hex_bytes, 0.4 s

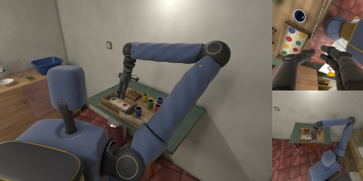R -84 563 923, -21 98 -6, -22 -10 -97, 16, tips 0 -20 177, 15 18 178, -15 18 178. Camera 803, 1 49 87, 100 -2 0

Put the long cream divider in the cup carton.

B427EF8F1871929B00E56800800800800800800800800800
